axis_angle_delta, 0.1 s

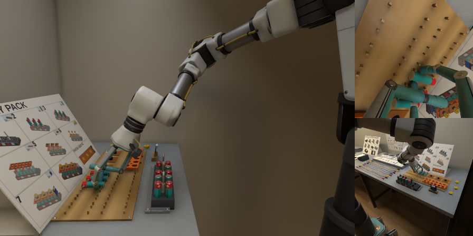R 584 -251 17, 45 0 -89, 89 1 45, 49, tips 0 53 154, 18 10 200, -17 10 199. Base. Camera 405 304 351, -8 -98 -21, -100 7 5

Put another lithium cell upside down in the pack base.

position: 0.0 0.0 0.0; gripper: 4.5; thumb: 0.0 0.0 0.0; index: -0.5 -0.2 0.0; middle: 0.4 -0.3 0.1
base: 0.0 0.0 0.0
